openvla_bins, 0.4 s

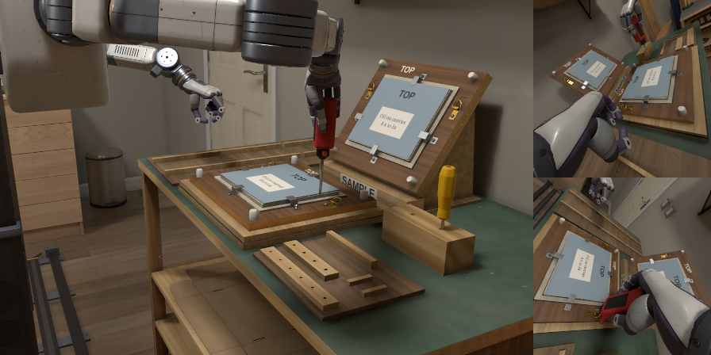R 115 -116 1211, 14 94 31, -4 -31 95, 35, tips 13 20 124, 21 70 125, 4 71 125, -12 71 122, -27 68 110. L -155 -149 1569, 19 97 13, -89 12 43, 5, tips 17 -33 106, 18 -61 108, 6 -43 74, -9 -40 65, -22 -39 59. Base. Camera 493, 0 -95 -30

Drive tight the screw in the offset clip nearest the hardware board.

99 129 121 126 221 153 53 129 129 129 128 129 129 128 128 128 127 129 127 128 128 128 128 128 128 128 128 128 12 128 128 128 128 128 128 128 128 128 128 128 128 128 128 128 128 128 128
